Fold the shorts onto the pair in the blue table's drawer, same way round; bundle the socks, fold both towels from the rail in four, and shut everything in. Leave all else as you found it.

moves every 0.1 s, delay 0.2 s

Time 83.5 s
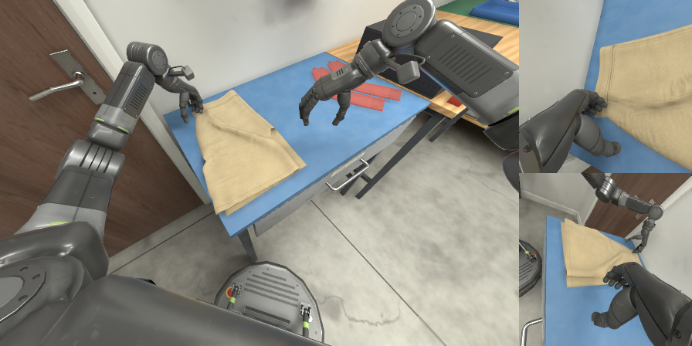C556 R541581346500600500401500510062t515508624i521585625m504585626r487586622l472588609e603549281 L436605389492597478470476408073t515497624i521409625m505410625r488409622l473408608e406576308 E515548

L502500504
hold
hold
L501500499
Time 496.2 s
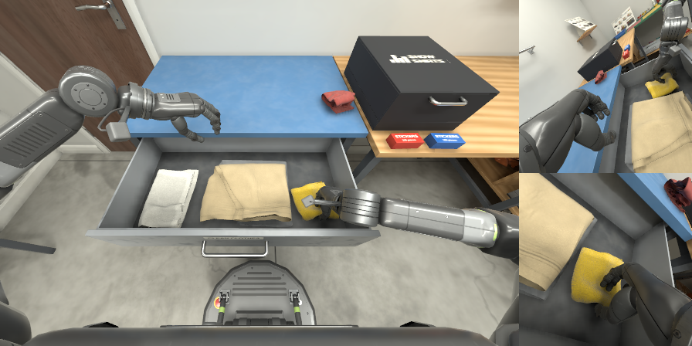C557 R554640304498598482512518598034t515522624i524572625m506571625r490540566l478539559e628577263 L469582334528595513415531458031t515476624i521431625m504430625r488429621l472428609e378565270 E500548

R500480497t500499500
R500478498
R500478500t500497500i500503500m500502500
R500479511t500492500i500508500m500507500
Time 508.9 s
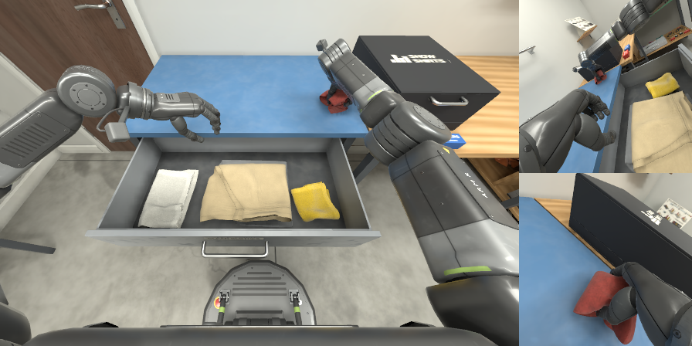C557 R578605405498598519595496531033t515524624i521571625m504572625r488566621l472569609e570559309 L469582334528595513415531458031t515476624i521431625m504430625r488429621l472428609e378564269 E500548

Rt500508499i500495499m500499500r500499500
Rt501514497i500493498m500497499r500497500l500497500
Ri500493498r500497500
R500501498t501509498i500494499m500497500l500498500
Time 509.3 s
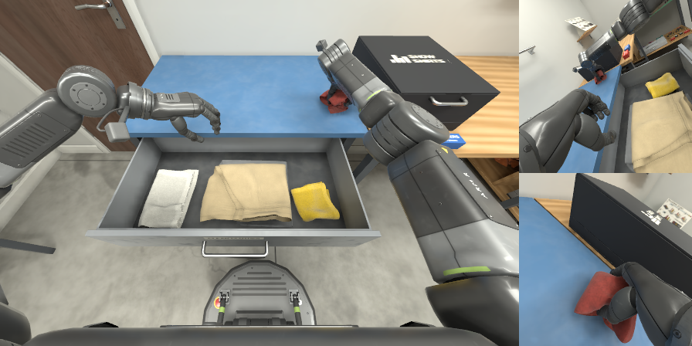C557 R578606405498598519595496531027t515528624i521568625m504570625r488567622l473569609e569559309 L469582334528595513415531458031t515476624i521431625m504430625r488429621l472428609e378564270 E500548

R500501498t500506499r500498500l500498500
Rt500506499i499495500m500497500r500498500
Ri499495499r500497500l500498500
Rt500506499i500494499m500497500r500497500l500498500
Rt500507498m500497499r500497500l500497500
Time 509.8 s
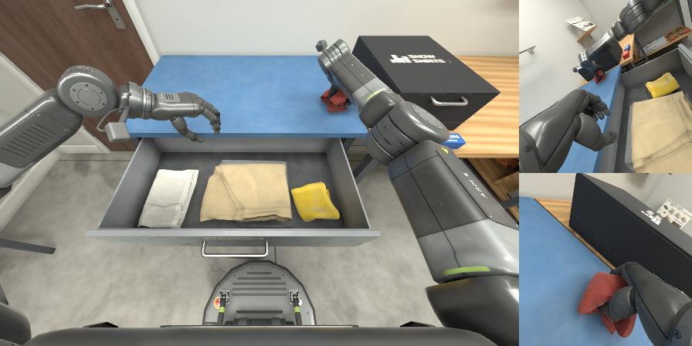C557 R578606405498598519595496531015t516536622i521564625m504567625r488564622l472566609e569559309 L469582334528595513415531458031t515476624i521431625m504430625r488429621l472428609e378564270 E500548

Ri500494499m500497499
Rr500498500
Rm500497500l500499500
Rt501507498i500494498r500498500
hold
R499496497500499501500l500499500
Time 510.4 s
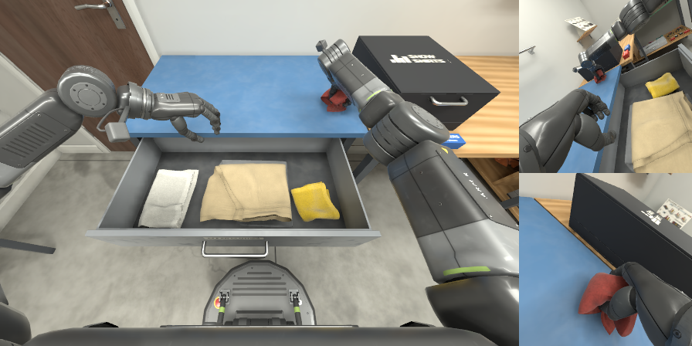C557 R578606405498598519595496531012t516536622i521563625m505564624r488561622l472562609e569559309 L469582334528595513415531458031t515476624i521431625m504430625r488429621l472428609e378564270 E500548

R499489495499497500500i499494499e512495499
R499484494499497500500t500508498
R499482494499497500500r500499500
R499483494499496500500i500493498m500497499r500498500l501499500
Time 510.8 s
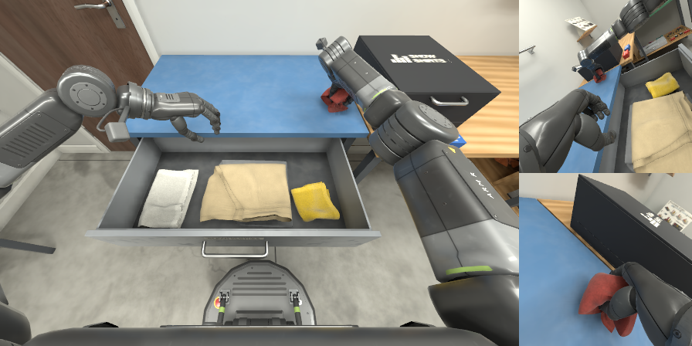C557 R577603404498598518594496534011t516536622i521562625m504563625r488560622l472561609e572559308 L469582334528595513415531458031t515476624i521431625m504430625r488429621l472428609e378564269 E500548

R499482495499496500500t501509497
R499483495499497500500
R498484495499497500500l500499500
R499490496
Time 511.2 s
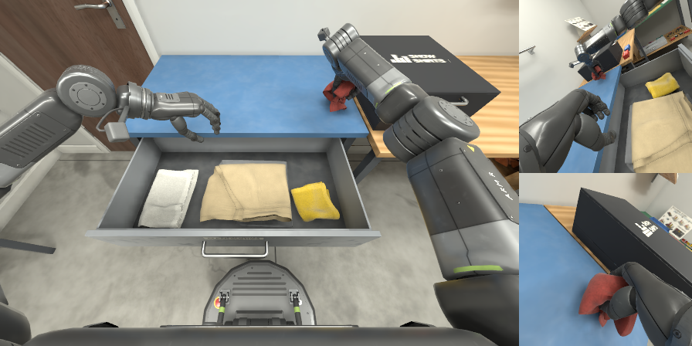C557 R576596402497599517592496538010t516537623i521562625m504563624r488559622l473560609e577556308 L469582334528595513415531458031t515476624i521431625m504430625r488429621l472428609e378564269 E500548

R500495498500499500500
hold
hold
hold
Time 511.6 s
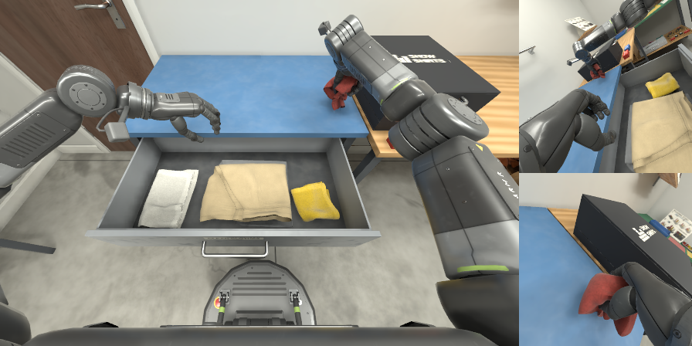C557 R576593401497599516591496541010t516537623i521562625m504563624r488559622l473559609e579555307 L469582334528595513415531458031t515476624i521431625m504430625r488429621l472428609e378564269 E500548

hold
hold
hold
hold
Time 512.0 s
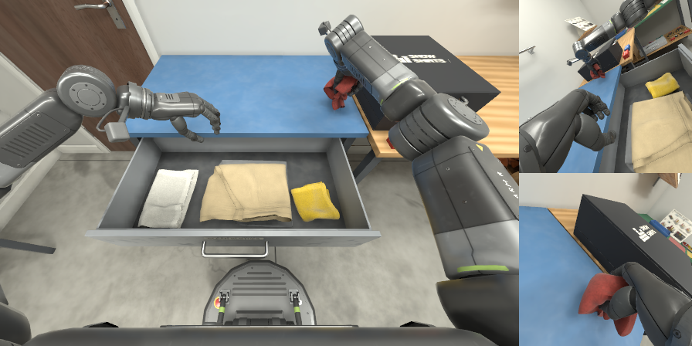C557 R576593401497599516591496541010t516537623i521562625m504563624r488559622l473559609e579555307 L469582334528595513415531458031t515476624i521431625m504430625r488429621l472428609e378564269 E500548

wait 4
R495494486499493499500
R490489472499487499500
R489487464498484499500
R488488463498484499500e536501484
R487487464498484499500
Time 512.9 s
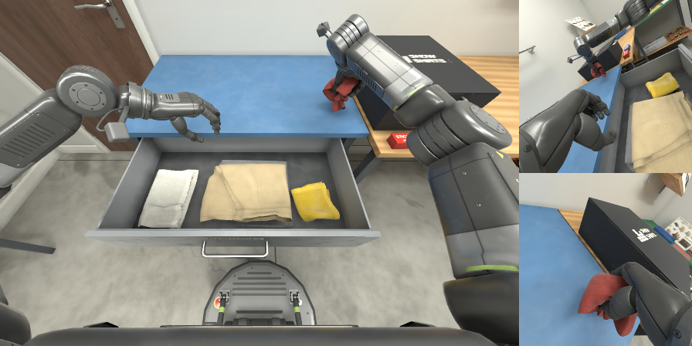C557 R573590394497599515586495551010t516537623i521562625m504563624r488559622l473559609e587556304 L469582334528595513415531458031t515476624i521431625m504430625r488429621l472428609e378564269 E500548

R487488464497483499500
R488493464497483499500r500499500
R489498464498482498500
R490502464499482498500
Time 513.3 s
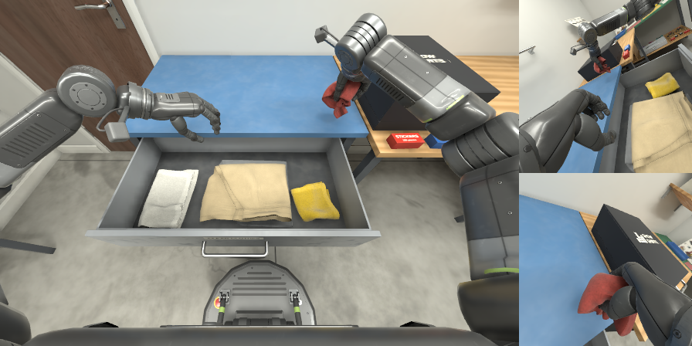C557 R568586381496599511573495568010t517537623i521561625m504562624r488559622l473559609e601557298 L469582334528595513415531458031t515476624i521431625m504430625r488429621l472428609e378564270 E500548

R490502464499482498500e523501482
R490502464499482498500
R490501464499482498500
R490502464499483498500
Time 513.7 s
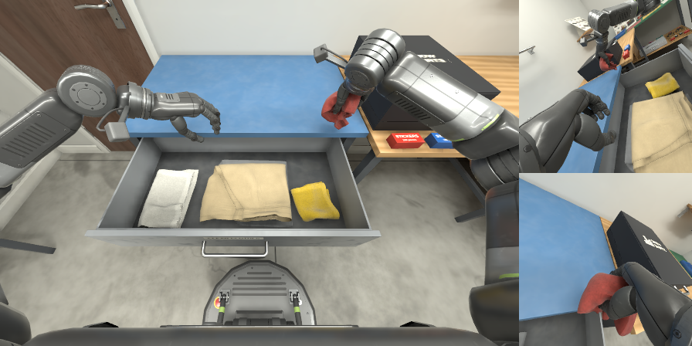C557 R563586364497600508550494587010t517537623i521561625m504562624r488558622l473559609e611558290 L469582334528595513415531458031t515476624i521431625m504430625r488429621l472428609e378564270 E500548

R490503466499483498500
R492513471499484498500
R494524476500485498500
R496530480500486498500
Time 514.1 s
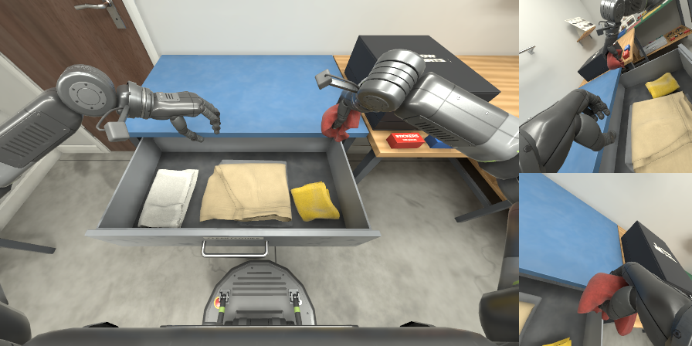C557 R558588349498600507526494596009t517537622i521561625m504562624r488558622l473559609e619559283 L469582334528595513415531458031t515476624i521431625m504430625r488429621l472428609e378564270 E500548

R496531482500486498500e511507483
R498530488500490498500
R499526496500495499500
R500527500500497500500
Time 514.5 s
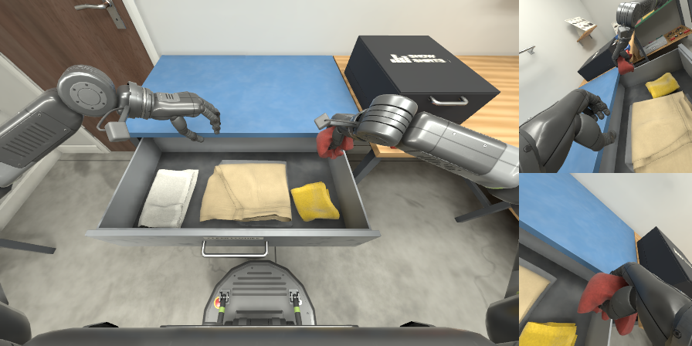C557 R556602341500600507506493600009t517537622i521561625m504562624r488558622l473559609e624563276 L469582334528595513415531458031t515476624i521431625m504430625r488429621l472428609e378565270 E500548

R500526502500498501500
R500526501500498501500
R500525501501498500500
R500522502
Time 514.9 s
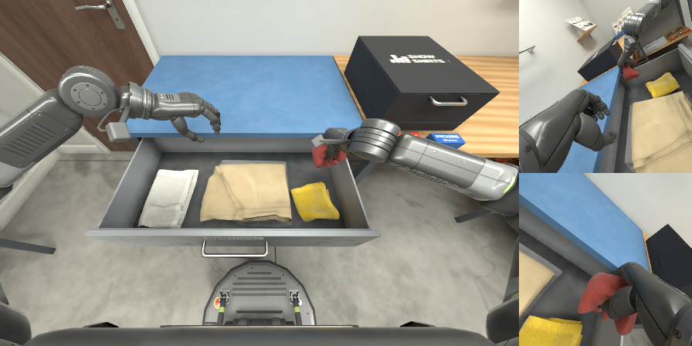C557 R557613342500600507501493600009t517537622i521561625m504562624r488558622l473559609e625567273 L469582334528595513415531458031t515476624i521431625m504430625r488429621l472428609e378565270 E500548

R500518504
R500516506
R500517506
R500516505e497504503
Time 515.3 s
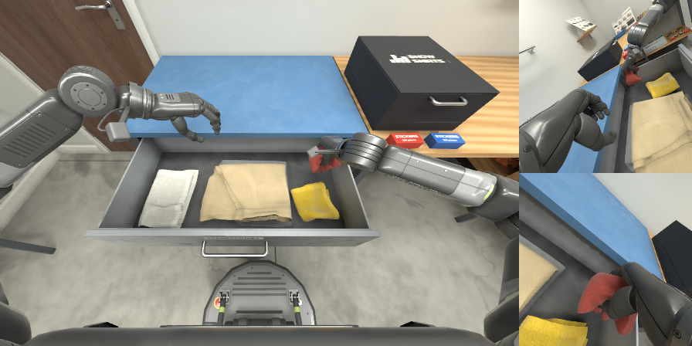C557 R557623343500600507500493600009t517537622i521561625m504562624r488558622l473559609e624572272 L469582334528595513415531458031t515476624i521431625m504430625r488429621l472428609e378565270 E500548

R500515505
R500509503
hold
hold
